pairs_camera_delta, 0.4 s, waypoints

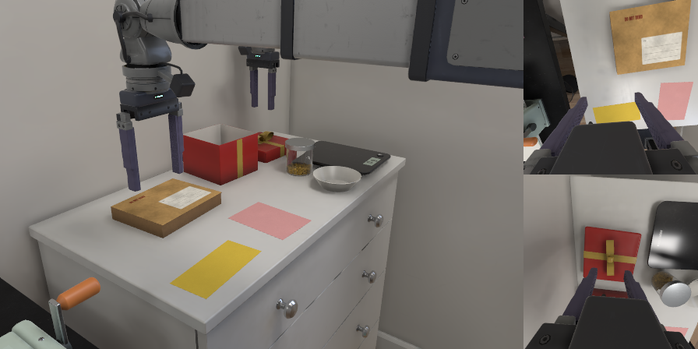R 3 -191 1172, 0 93 37, 78 23 -58, 45. L -169 -1 698, 0 93 37, 58 -30 75, 80. Camera 395, 0 -93 -37

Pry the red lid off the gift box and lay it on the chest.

done
